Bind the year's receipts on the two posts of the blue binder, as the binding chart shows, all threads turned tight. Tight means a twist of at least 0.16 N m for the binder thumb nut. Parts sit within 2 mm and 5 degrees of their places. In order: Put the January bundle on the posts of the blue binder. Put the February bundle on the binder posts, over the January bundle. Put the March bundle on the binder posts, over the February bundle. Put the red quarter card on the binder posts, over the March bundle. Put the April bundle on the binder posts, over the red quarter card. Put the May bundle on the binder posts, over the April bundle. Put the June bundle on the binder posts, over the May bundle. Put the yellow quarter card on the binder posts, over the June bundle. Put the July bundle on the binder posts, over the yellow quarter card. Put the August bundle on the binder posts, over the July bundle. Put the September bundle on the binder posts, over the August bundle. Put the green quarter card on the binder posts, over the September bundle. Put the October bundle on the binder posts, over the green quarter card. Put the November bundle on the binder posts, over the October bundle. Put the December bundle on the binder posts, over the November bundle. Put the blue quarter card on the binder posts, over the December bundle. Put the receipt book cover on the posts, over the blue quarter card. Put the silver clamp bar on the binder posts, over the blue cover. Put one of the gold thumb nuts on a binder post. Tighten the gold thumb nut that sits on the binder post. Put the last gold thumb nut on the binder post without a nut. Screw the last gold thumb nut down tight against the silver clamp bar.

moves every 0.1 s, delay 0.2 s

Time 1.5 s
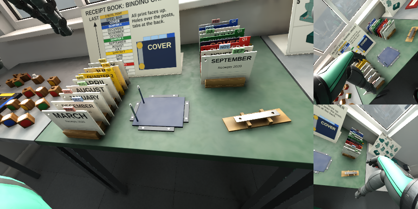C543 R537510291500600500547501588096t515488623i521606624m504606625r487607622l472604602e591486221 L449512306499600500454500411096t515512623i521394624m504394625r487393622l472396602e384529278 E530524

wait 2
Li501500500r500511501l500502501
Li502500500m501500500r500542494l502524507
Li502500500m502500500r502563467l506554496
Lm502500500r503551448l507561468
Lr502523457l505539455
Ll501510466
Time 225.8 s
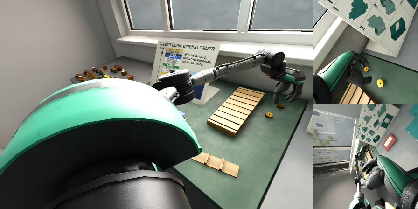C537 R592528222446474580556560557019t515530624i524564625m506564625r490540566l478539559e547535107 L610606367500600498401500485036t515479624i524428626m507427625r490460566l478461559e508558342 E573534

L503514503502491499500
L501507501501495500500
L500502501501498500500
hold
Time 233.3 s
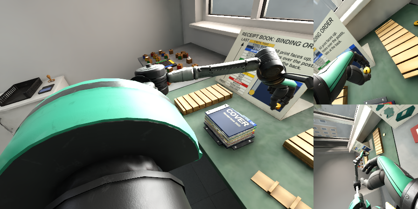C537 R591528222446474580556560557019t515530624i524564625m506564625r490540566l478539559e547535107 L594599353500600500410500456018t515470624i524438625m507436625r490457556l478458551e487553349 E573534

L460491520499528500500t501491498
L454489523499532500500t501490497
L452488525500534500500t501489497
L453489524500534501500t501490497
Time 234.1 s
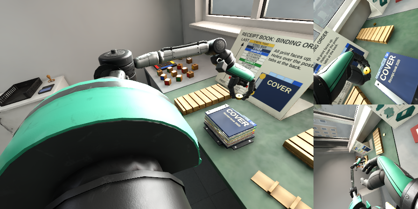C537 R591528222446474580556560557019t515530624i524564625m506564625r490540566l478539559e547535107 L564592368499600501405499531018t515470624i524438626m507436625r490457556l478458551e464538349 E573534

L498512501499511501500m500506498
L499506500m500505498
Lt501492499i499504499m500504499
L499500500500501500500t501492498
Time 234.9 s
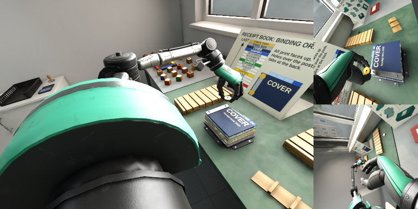C537 R591528222446474580556560557019t515530624i524564625m506564625r490540566l478539559e547535107 L557596371500600500419500559019t515470624i524438626m507436625r490457556l478458551e467541350 E573534

Lr500501500
hold
L499500500i499503499l501500501
Lt501495499i499502499m500502499r499500501
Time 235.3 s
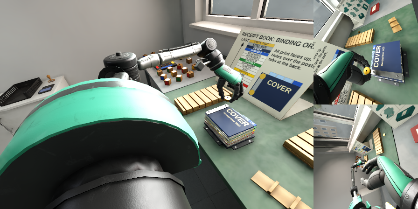C537 R591528222446474580556560557019t515530624i524564625m506564625r490540566l478539559e547535107 L557596371500600500419500559019t515471624i524438626m507436625r490457556l478458551e467541350 E573534

hold
Lr500500502l500501501
Ll500501501
Lt500493498i499504499m500503499
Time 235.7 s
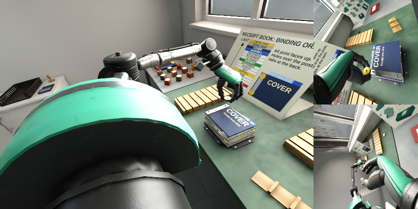C537 R591528222446474580556560557019t515530624i524564625m506564625r490540566l478539559e547535107 L557596371500600500419500559019t515471624i524438625m507436625r490457557l479458552e467541350 E573534

L499501499r500500499
L497504498l500499499
L495505497t501492498m500504499r500500498
L495505497l500499499
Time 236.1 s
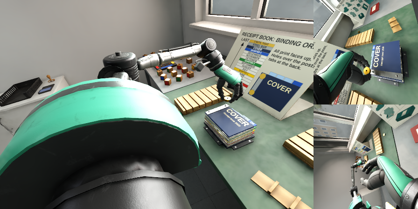C537 R591528222446474580556560557019t515530624i524564625m506564625r490540566l478539559e547535107 L557597371500600500419500559019t515471624i524438625m507436625r490458558l478459553e467540350 E573534

L497505497r500499499
L499505498
L500505500
L500505500
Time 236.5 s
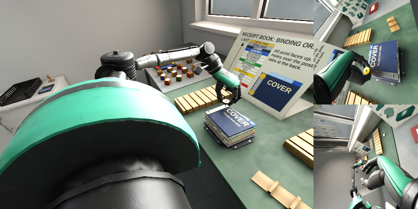C537 R591528222446474580556560557019t515530624i524564625m506564625r490540566l478539559e547535107 L555599369500600500419500559019t515470624i524438625m507436625r490457557l478458552e465539349 E573534

hold
hold
Lt501493498
hold
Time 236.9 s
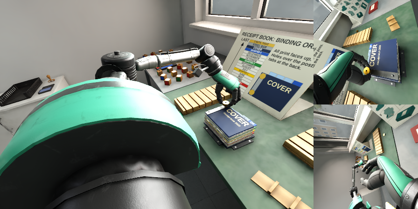C537 R591528222446474580556560557019t515530624i524564625m506564625r490540566l478539559e547535107 L555601370500600500419500559019t515471624i524438625m507436625r490457556l478458552e465540349 E573534

hold
L500500500500518500500t501490498m499505498
L500500499500536500500t501488497i499505499
L501499499500544500500
L501499499500542501500t500491498i500504499m500503499e545518499
L501498500500528501500t500497499i500501499m500501499
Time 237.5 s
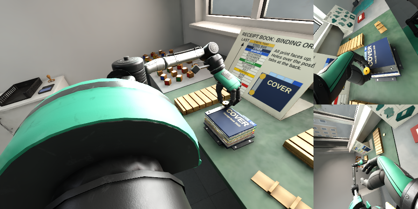C537 R591528222446475580556560557019t515530624i524564625m506564625r490540566l478539559e547535107 L555601370501600500443500582018t515471624i523439625m506437625r490457556l478458552e472545350 E573534

L502498501501512501500t500501500i500499500m500499500
L501498501501503500500t500502500i500498500m500499500
L500498501t499502500i500498500m500498500
Lt499502500i500498500m500497500
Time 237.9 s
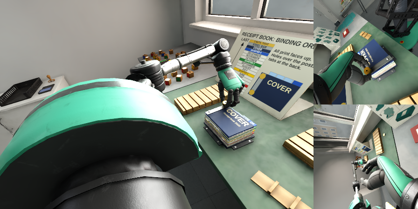C537 R591528222446474580556560557019t515530624i524564625m506564625r490540566l478539559e546535107 L555601370500600500473500596020t516472624i524437625m506436625r490457556l478458552e484550350 E573534

Lt499505500i499493500m500494500r500501501l500501501
Lt500504500i500494500r500501502
Lr500503504l501503503
Lt500501500r500503504l501502504
